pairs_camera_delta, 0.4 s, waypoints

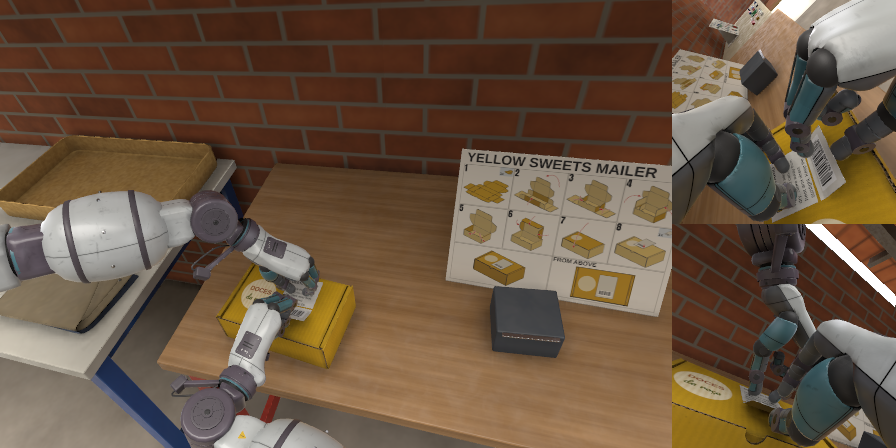R -100 178 881, 37 -7 92, 27 -95 -18, 7, tips 22 37 153, 24 76 155, 9 54 92. L -80 137 933, 16 57 80, -97 -6 24, 5, tips 21 -40 152, 24 -76 153, 9 -54 91. Base. Camera 835, -12 -71 -69

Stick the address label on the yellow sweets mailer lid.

R: position x=-11 y=+14 z=-18 rotation rx=+0.0 ry=+0.1 rz=+0.0 grip=+3 thumb thumb_x=-1 thumb_y=-2 thumb_z=+0 index index_x=+0 index_y=+1 index_z=+0 middle middle_x=+0 middle_y=+0 middle_z=+0 | L: position x=+0 y=+9 z=+8 rotation rx=-0.3 ry=-0.2 rz=+0.3 grip=+7 thumb thumb_x=+1 thumb_y=+5 thumb_z=+1 index index_x=-1 index_y=-4 index_z=+2 middle middle_x=+0 middle_y=+0 middle_z=+0 | base forward=+0 left=+0 turn_left=+0.0
